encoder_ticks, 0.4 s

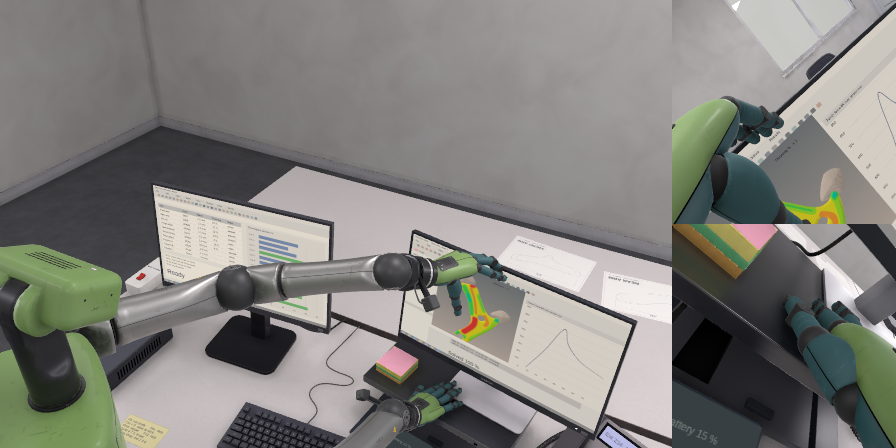R joints 64 -7 -81 23 45 -23 25, 767 48 90, 25 5 -97, 89 39 25, 37, tips 55 104 74, 23 149 90, -1 164 86, -22 153 85, -43 124 84. L joints 87 6 -65 49 25 -48 47, 848 18 487, 58 -6 -82, -81 7 -58, 96, tips 15 12 123, 21 -106 124, 4 -106 125, -12 -105 122, -28 -104 102. Camera 134 -762 1306, 37 76 -54, 90 -44 0
2780,1966,1127,2309,2563,1792,2330,37,55,104,74,23,149,90,-1,164,86,-22,153,85,-43,124,84,3036,2114,1304,2603,2328,1505,2587,96,15,12,123,21,-106,124,4,-106,125,-12,-105,122,-28,-104,102

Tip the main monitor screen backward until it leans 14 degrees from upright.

2772,1956,1129,2294,2566,1784,2324,22,55,104,74,29,139,100,7,142,113,-13,132,109,-37,122,86,3046,2089,1310,2524,2351,1548,2549,96,15,12,123,21,-106,124,4,-106,125,-14,-108,121,-28,-104,102
